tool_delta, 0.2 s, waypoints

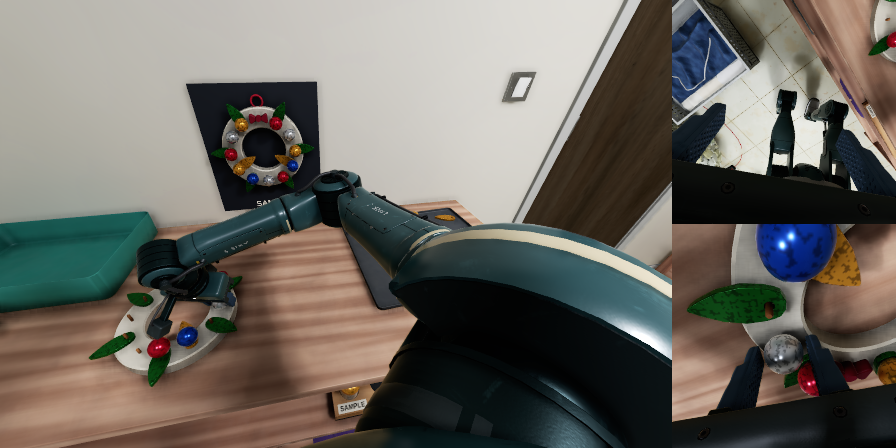R -264 459 352, 2 93 38, -100 0 5, 43. L -387 158 -33, 0 100 0, 64 0 77, 110. Base. Head -50 35. Camera 504, 0 57 82, 100 0 0

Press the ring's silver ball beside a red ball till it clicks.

R490500479499511500500 L500500501 B500500500
